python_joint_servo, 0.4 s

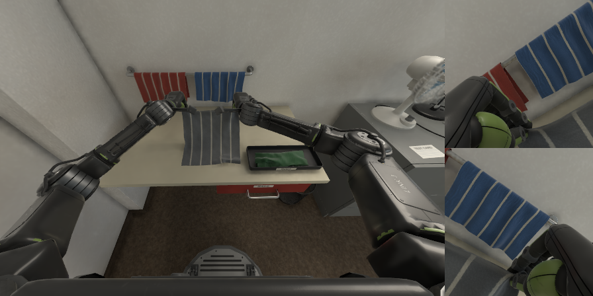R joints 75 24 -83 84 12 -56 81, 691 -59 960, 52 10 -85, 85 0 52, 0, tips 12 43 125, 21 52 126, 4 53 126, -13 47 122, -27 49 109. L joints 57 34 -54 89 14 -51 55, 692 172 964, 53 -9 -85, -85 0 -53, 0, tips 13 -43 124, 22 -49 125, 2 -48 125, -13 -47 122, -28 -49 109. Torso joints 392. Base. Head 0 49. Camera 102 0 1358, 66 0 -75, 0 -100 0
right.servo_j([1.315, 0.427, -1.443, 1.461, 0.211, -0.982, 1.408])
right.gripper.move(0.000)
right.move_thumb(0.012, 0.043, 0.125)
right.move_index(0.021, 0.052, 0.126)
right.move_middle(0.004, 0.053, 0.126)
right.move_ring(-0.013, 0.047, 0.122)
right.move_little(-0.027, 0.049, 0.109)
left.servo_j([0.997, 0.593, -0.936, 1.548, 0.243, -0.897, 0.962])
left.gripper.move(0.000)
left.move_thumb(0.013, -0.043, 0.124)
left.move_index(0.022, -0.049, 0.125)
left.move_middle(0.002, -0.048, 0.125)
left.move_ring(-0.013, -0.047, 0.122)
left.move_little(-0.028, -0.049, 0.109)
torso.move(0.392)
base.move(0.000, 0.000, 0.000)
head.move(-0.002, 0.850)

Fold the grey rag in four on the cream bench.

right.servo_j([1.311, 0.390, -1.436, 1.365, 0.179, -0.918, 1.405])
right.move_thumb(0.019, 0.073, 0.110)
right.move_index(0.019, 0.032, 0.117)
right.move_middle(0.005, 0.043, 0.121)
left.servo_j([1.018, 0.555, -0.942, 1.454, 0.227, -0.830, 0.952])
left.move_thumb(0.018, -0.071, 0.110)
left.move_index(0.019, -0.032, 0.118)
left.move_middle(0.005, -0.040, 0.121)
left.move_little(-0.028, -0.050, 0.109)
